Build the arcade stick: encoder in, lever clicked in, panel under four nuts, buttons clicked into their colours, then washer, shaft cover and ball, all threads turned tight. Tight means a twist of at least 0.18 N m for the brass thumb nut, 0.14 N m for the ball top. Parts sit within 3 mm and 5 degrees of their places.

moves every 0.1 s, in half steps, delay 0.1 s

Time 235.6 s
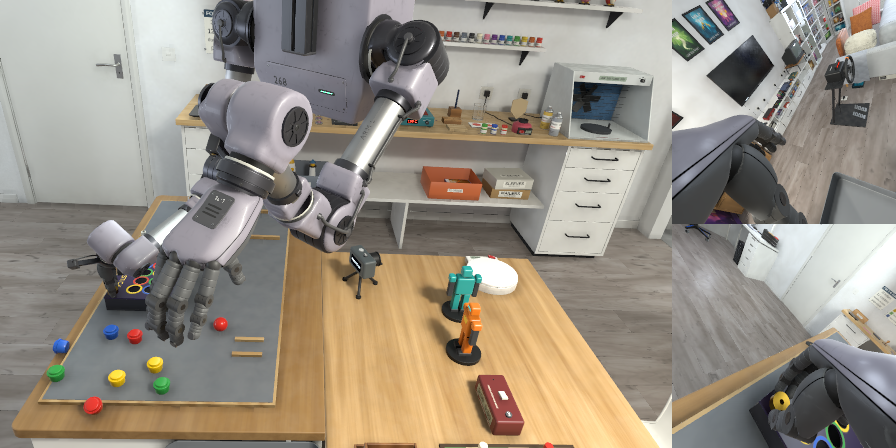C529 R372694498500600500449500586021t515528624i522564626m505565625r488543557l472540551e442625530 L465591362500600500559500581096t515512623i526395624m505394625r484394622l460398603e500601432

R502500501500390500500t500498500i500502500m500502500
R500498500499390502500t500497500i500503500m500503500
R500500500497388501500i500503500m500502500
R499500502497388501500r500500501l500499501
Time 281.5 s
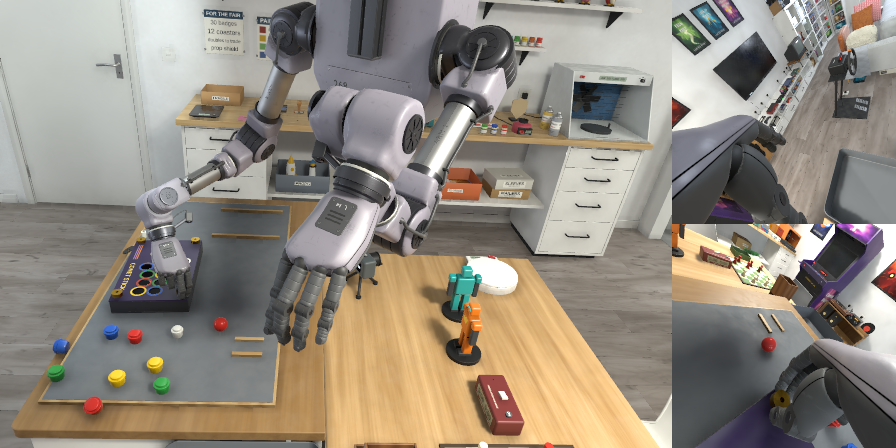C529 R415694500500600501546501411017t515531624i522564625m505563624r488541557l473539553e455618571 L497592363500600500559500581096t515512623i526395624m505394625r484394622l460398603e532601432

R502502501499610502500t502517495i499491498m500493498r500502500l500501499
R503502499499608502500t503522492i499489496m500490496
R501500498499608502500t502519493m500491496r500501500
R501500498499604502500t502518494i499491497m500492497
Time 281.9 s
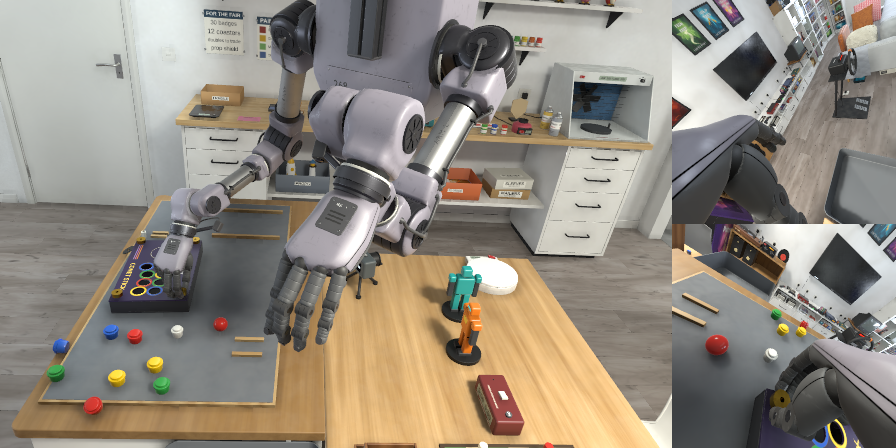C529 R415694500501600501466501406017t515531624i522564625m505563625r488543556l472540551e474619577 L497592363500600500559500581096t515512623i526395624m505394625r484394622l460398603e532601432

R501500498501606503500t503519493i499490497m500492497
R501500498501606503500t503521492i499489497m500491496
R501500498501610503500
R499500497501610503500r500500499
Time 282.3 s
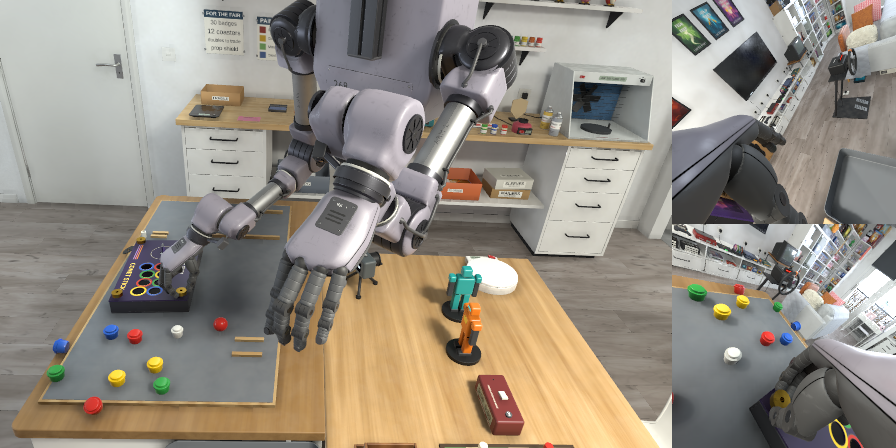C529 R415694499501600499406501466017t515532624i522564625m505563624r488543556l472540551e493624562 L497592363500600500559500581096t515512623i526395624m505394625r484394622l460398603e532601432

R499500497503610503500
R498500499504610501500
R498500499502612501500
R498500499502610501500
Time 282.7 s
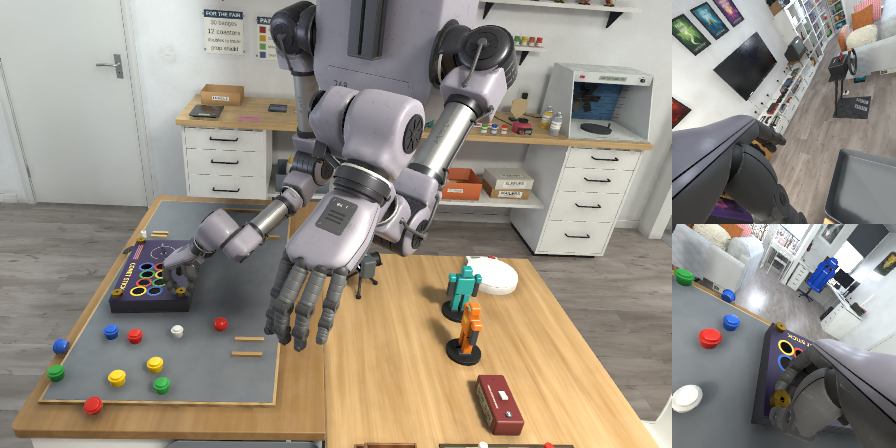C529 R415694499500600499407501536017t515531624i522564625m505563624r488543555l472540551e493625547 L497592363500600500559500581096t515512623i526395624m505394625r484394622l460398603e532601432

R498500499503610499500
R498500499503610499500
R497498501503606499500
R499498502503574499500
